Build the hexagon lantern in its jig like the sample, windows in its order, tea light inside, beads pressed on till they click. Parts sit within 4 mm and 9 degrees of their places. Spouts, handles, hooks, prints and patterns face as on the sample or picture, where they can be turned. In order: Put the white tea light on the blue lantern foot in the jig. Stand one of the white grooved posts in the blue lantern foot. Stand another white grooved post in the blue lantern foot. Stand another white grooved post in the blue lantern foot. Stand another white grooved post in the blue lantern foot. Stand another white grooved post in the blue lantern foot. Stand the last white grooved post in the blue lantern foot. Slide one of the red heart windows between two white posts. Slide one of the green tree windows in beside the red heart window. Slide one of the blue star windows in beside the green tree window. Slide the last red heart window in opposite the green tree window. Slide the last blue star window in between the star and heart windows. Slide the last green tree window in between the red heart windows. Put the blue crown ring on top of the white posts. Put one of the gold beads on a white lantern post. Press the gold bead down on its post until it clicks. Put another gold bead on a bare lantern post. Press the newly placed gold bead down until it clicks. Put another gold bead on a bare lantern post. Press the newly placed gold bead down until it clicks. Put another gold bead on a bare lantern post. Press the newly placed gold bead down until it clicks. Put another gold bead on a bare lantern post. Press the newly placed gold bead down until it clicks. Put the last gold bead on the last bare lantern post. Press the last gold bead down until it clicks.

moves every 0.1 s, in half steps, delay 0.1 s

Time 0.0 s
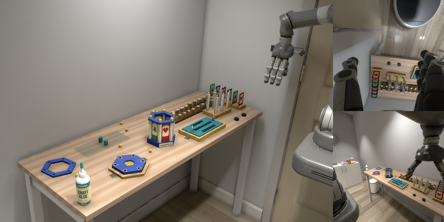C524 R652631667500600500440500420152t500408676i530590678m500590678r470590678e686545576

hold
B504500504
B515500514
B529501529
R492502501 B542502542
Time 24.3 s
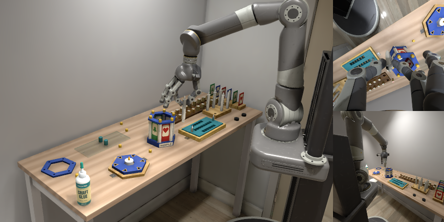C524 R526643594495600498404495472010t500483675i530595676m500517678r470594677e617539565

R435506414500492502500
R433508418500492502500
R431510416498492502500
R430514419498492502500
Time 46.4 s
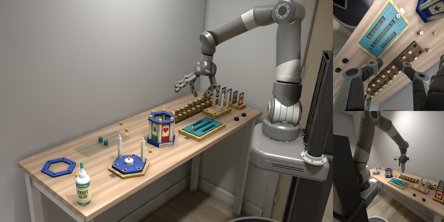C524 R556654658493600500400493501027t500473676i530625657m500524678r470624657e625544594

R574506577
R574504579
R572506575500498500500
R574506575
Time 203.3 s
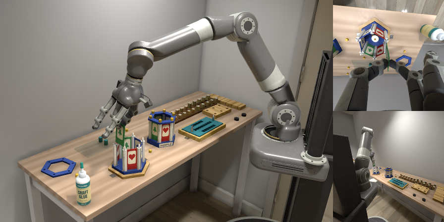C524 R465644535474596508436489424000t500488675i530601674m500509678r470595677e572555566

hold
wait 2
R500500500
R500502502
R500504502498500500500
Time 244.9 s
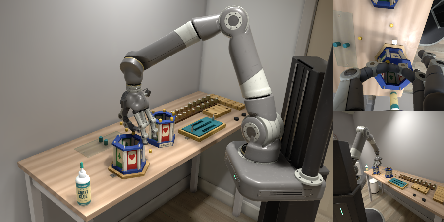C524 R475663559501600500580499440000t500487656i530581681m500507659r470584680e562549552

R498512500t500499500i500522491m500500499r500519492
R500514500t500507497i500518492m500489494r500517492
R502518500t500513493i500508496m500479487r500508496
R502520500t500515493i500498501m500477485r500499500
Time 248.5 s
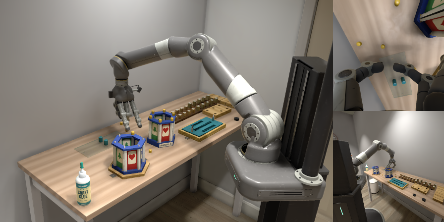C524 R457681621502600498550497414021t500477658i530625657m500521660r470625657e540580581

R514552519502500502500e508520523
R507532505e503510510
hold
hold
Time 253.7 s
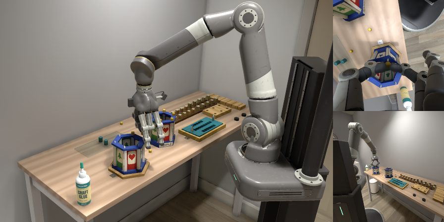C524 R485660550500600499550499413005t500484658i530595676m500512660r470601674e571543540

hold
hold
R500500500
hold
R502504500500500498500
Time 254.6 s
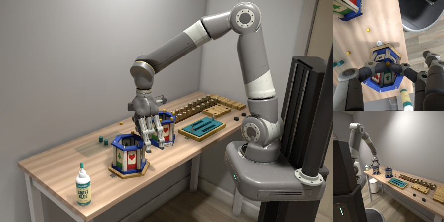C524 R485664550501600499550498413005t500484658i530595676m500512660r470601674e569544542

R500510500
R500512500
hold
hold
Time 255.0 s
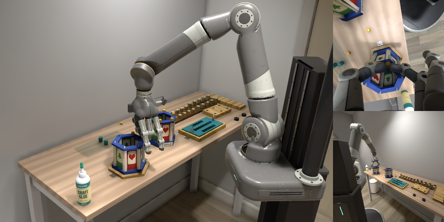C524 R485665550501600500550499413006t500484658i530595676m500513660r470601674e568544542

R502508498t500514492m500479488r500499500
R502504498t500505497m500492496
Rt500499500m500501500r500501500
R500502500t500498500m500502500
R500492500t500496500m500504500
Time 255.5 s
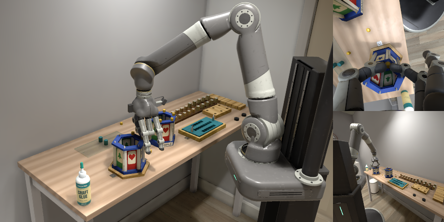C524 R485665550501600500550499413006t500483658i530595676m500513660r470601674e568544542

R498482498t500495500m500505500r500499500
R498484498t500494500i500515492m500507500r500509494
Rt500496500i500519489r500511493
Ri500523485r500514490
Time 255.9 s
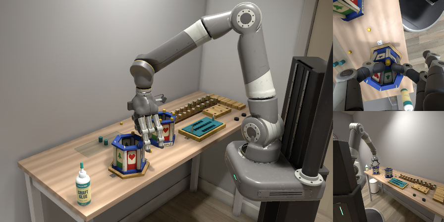C524 R485662550501600500550499413015t500479658i530598675m500518659r470603673e569543541

Rt500506500i500519486m500496500r500517487
hold
Rr500508493
Rt500504500m500496500
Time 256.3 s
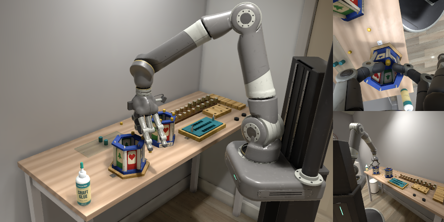C524 R485662550501600500550499413013t500481658i530623658m500518660r470622659e569543541

Rt500503500m500496500
Rt500503500m500496500
Rt500503500m500496500
Rt500504500m500496501
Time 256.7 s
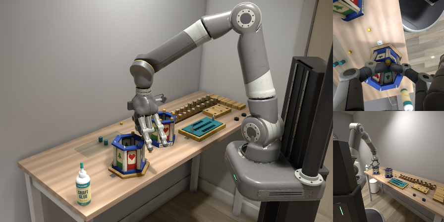C524 R485662550501600500550499413005t500485658i530625657m500513660r470620661e569543541

Rt500504500m500496501
Rt500504500m500496500
Rt500501499m500497498
Rt500507496i500495504m500488493r500502498
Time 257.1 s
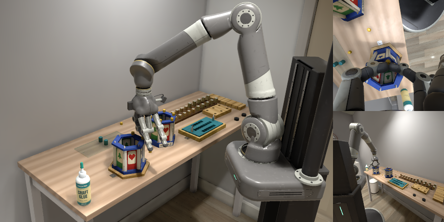C524 R485662550501600500550499413000t500489658i530625657m500509661r470620661e569543541

Rt500504497i500493506m500492495r500493506
Rt500501499i500493506m500497499r500492506
Ri500492506r500496503
Rt500500499i500492506m500498499r500502498
R500504500
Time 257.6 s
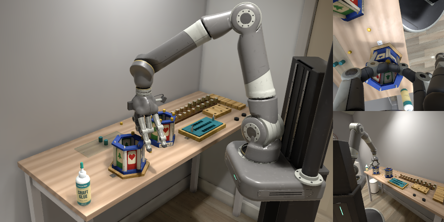C524 R485662550501600500550499413000t500488658i530617664m500508660r470610669e569543541

R502510500i500495503r500506495
R502512500i500498501
R500512500t500502500m500497499r500507495
R500516500t500508496i500501499m500487493
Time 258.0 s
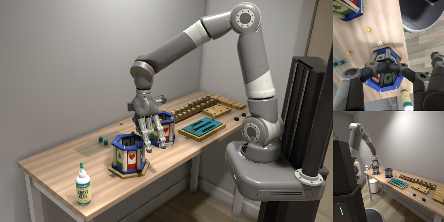C524 R485663550501600500550499413000t500488657i530610668m500508659r470610669e569544541

R500518500t500514492i500498502m500478485r500504497
R502522500t500516491i500493504m500475483r500498501
R502526500i500492505m500475484r500495503
R502528500t500515493i500493504r500494504
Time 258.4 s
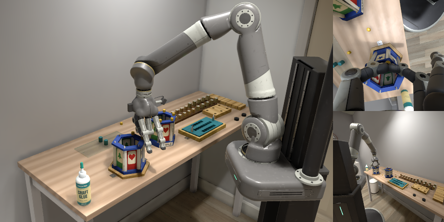C524 R485664550500600500550500413000t500490654i530608670m500507656r470614666e568544542

R502532500i500493504m500476486r500492505
R502536500i500494503r500492505
R498502500r500493504
R500500500i500497501r500495503
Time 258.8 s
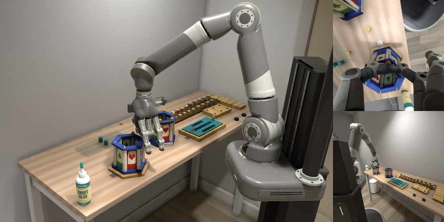C524 R485665550500600500550500413000t500491653i530599675m500507655r470605672e568544542

Ri500497501r500496502
Rm500475484
hold
Rr500498501
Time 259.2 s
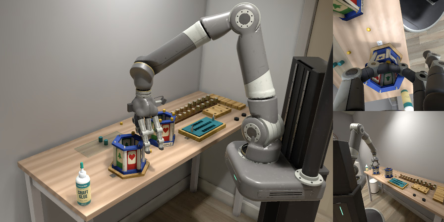C524 R485664550501600500550499413000t500491655i530595676m500507657r470600675e568544542

R502502500t500514492i500501500m500477485r500499500
R502488500t500506496i500510495m500487492r500508495
R498468502500504500500t500493501i500520489m500504500r500516490
R487448511498512500500t500486503i500521487m500514502r500520487
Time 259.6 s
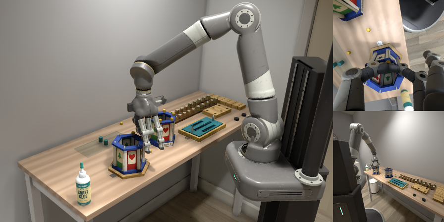C524 R485663550501600500550499413000t500490656i530597675m500507658r470600674e569544541

R476442524496522500500i500517488r500518487
R466446538496530500500t500492501i500513490m500510502r500512490
R460456546496536498500t500496500
R457466549496536498500
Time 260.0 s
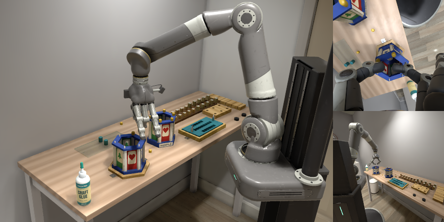C524 R480651555500600497536497407018t500478658i530620661m500520660r470622659e570543541

R457474551496536500500
R463480550498536500500r500501500
R467486548498536500500
R467496548496534500500
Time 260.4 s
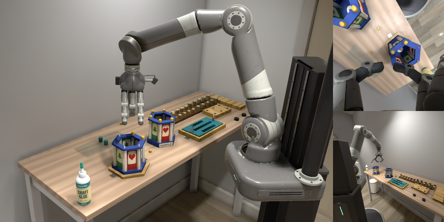C524 R471645566500600494508494400020t500477657i530625657m500521660r470625656e563547548

R469506547496534500500
R470516545496536500500
R472530543498536502500
R474550543498534502500
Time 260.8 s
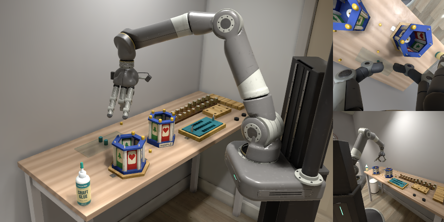C524 R464646576498600491481491402021t500477658i530625657m500521660r470625657e557552554

R478568536496532502500
R483586530496528502500
R488596521498522502500
R491602515500516502500e473532533
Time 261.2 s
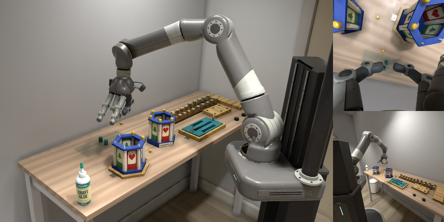C524 R459660584496599489458488410021t500477658i530625657m500521660r470625657e550558561

R493602509500510502500
R496600504
R500590500
R500568500
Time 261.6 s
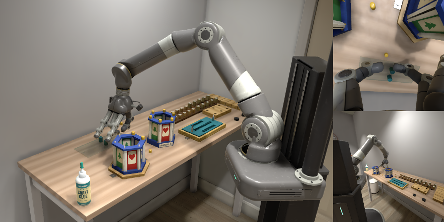C524 R457682586494599489450488414021t500477658i530625657m500521660r470625657e544566567

R500542500
R500518498
R502504498
hold
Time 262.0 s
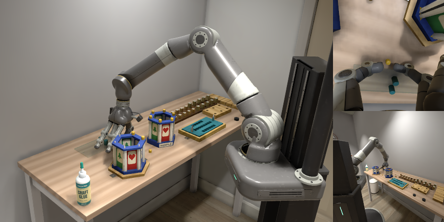C524 R457693587494599489450488414021t500477658i530625657m500521660r470625657e541570570

hold
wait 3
R498498498
hold
R500500500
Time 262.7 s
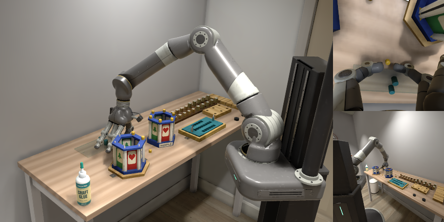C524 R457692586494599489450488414021t500477658i530625657m500521660r470625657e541570570

hold
hold
R500506500
R500516498
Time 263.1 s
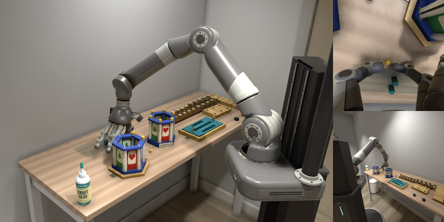C524 R457693586494599489450488414021t500477658i530625657m500521660r470625657e541570570

R500520498
R500518500
R500510500
hold
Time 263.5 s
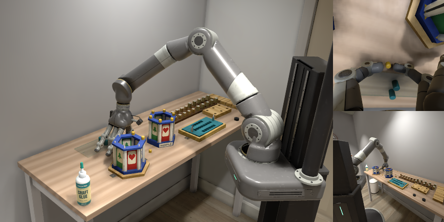C524 R457696586494599489450488414021t500477658i530625657m500521660r470625657e539571571

R500500500
Rt500505500m500495500
hold
Rt500505500m500495500
Rt500504500m500495500
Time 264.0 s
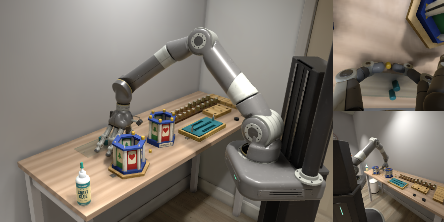C524 R457697586494599489450488414015t500479658i530625657m500517660r470625657e539572571

Rm500495500
Rt500503500m500495500
Rt500500499i500499501m500497498r500499501
Rt500501498i500496503m500496497r500497503
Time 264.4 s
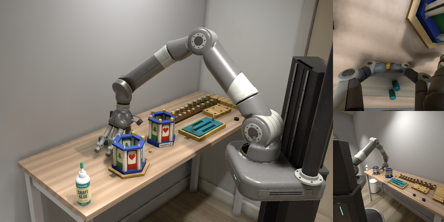C524 R457696586494599489450488414008t500482658i530625657m500514661r470625657e539571571

Rt500503498i500495504m500494497r500495504
Ri500495505m500495498r500495504
Ri500493506m500496499r500496503
Ri500493505r500494504
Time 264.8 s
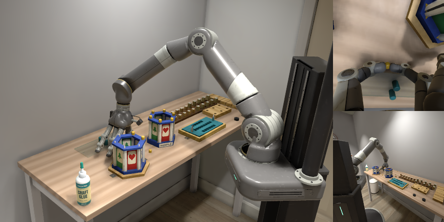C524 R457696586494599489450488414007t500482657i530620661m500512659r470620661e539571571

Ri500496503r500494504
R500500500r500496503
R500494500i500501499r500500501
R500480500i500501499r500502499
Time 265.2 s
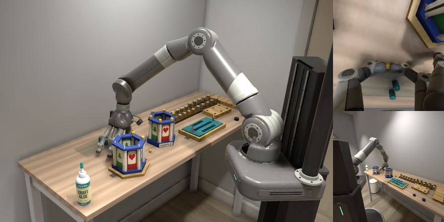C524 R457696586494599489450488414007t500482657i530614665m500512659r470614665e539571571

R498452498t500504498i500502499m500496498
R495424492i500501499m500495497r500503497
R490406481t500505498i500499500m500494497r500505496
R487404467i500500499m500493497
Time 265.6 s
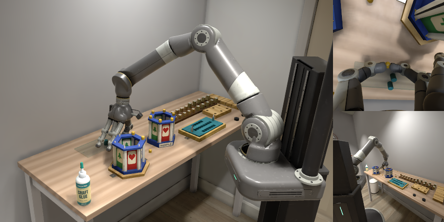C524 R456684585493599490450488414006t500483658i530615665m500512660r470613667e544565566

R486412445498500500500t500506497i500499501m500492496
R493426426
R510442415t500507497i500497502m500490495r500502498
R523454411
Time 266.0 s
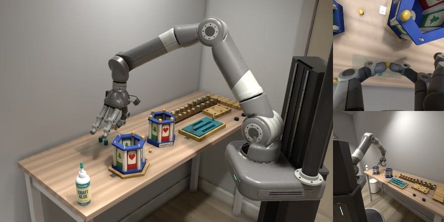C524 R454667574493599489450487414006t500483658i530615665m500512660r470616665e547559559

R530466421t500508496i500498502m500488494r500502499
R526480435500500498500
R516502460t500509495i500497502m500486492r500503498
R506516481i500500499m500485492r500500499
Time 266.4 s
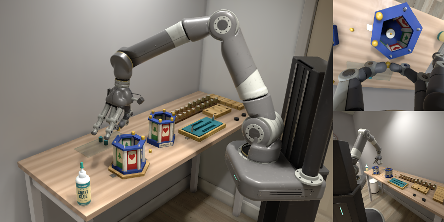C524 R460659557493599490450487414005t500484658i530613667m500512660r470616665e554551549

R501514494
Rt500510494i500498501m500484491r500499501
hold
Rt500512493i500495503m500483489r500503498
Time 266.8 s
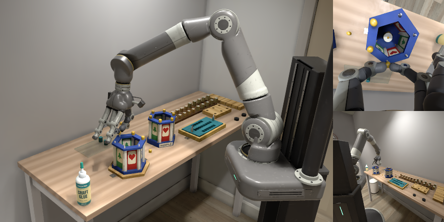C524 R461662554494599489450488414005t500483658i530612667m500512661r470612668e554551549

R500502500
R500506500t500512492i500497502m500481488
R502510500502500498500
R502510500t500513491i500497502m500480487r500499501
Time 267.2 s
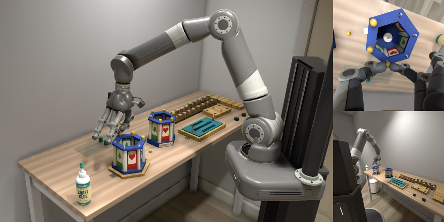C524 R461662554494599489450487414005t500484659i530607670m500512661r470614666e553551549

R500510500
R500510500t500514491i500497501m500479486r500498501
R500514500i500498501m500478485
R500514500t500514491i500498501m500476484r500498501
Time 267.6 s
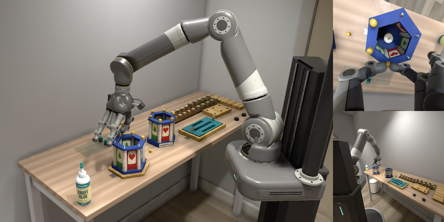C524 R461664554494599490450489414005t500484658i530604672m500513661r470613667e552552549

Ri500498501r500495503
Rt500515491m500475484r500494504
Ri500498501m500474483r500494504
Rt500516490i500498502r500495503
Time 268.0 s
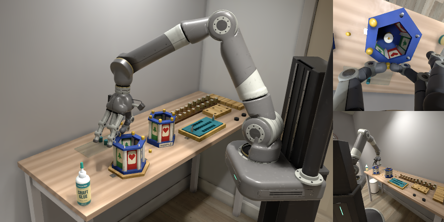C524 R461665554494599490450489414006t500484658i530601673m500513661r470608670e552552549

R500508500t500508495i500499501m500486492r500499500
R500504500t500500499i500501499m500499500r500503498
R500502500t500498500i500501499m500501500
Rt500497500m500503500
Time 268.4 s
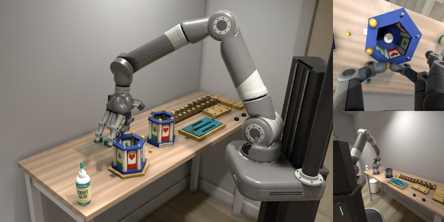C524 R461664554494599490450489414006t500484658i530600674m500513660r470605671e552552549

R498496500t500496500m500505500
R498484500t500492501i500507496m500509500r500505497
R498480498t500506500i500524484m500495500r500517487
Rt500507500m500495500
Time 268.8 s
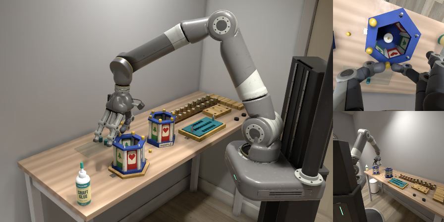C524 R461663554495599490450489414015t500479658i530602672m500518660r470608670e553552549

Rt500507500
Rt500505500m500494500
Rm500495500
Rt500503500m500495500r500501499
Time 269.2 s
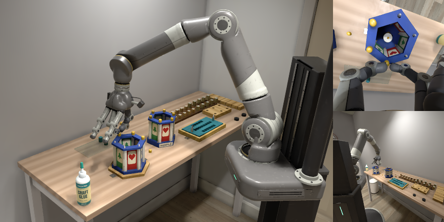C524 R460662554495599490450489414003t500486658i530624657m500512660r470624658e553551548

Rt500504500
Rt500503498m500494497r500500501
Rt500505496i500493506m500490494r500493506
Rt500502498i500492507m500495497
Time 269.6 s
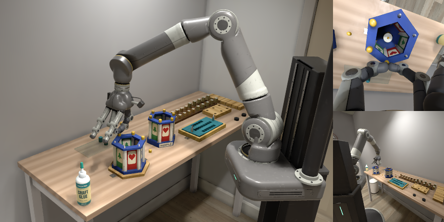C524 R460662554495599490450489414000t500489658i530624657m500508660r470625657e553551548

Rt500501499i500492506m500497498r500491508
R500502500i500495504r500498502
R498506502t500501499r500501499
R498510502i500496503
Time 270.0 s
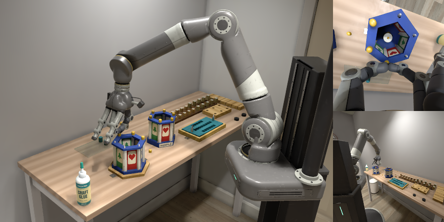C524 R460662554494599490450489414000t500488658i530616665m500508660r470615666e553551548

R498512500t500501499i500498501r500502498
R500512500t500502499i500500499m500495497r500504497
R500516500t500509495i500499500m500485491
R502520500t500515492i500494504m500476484r500502498
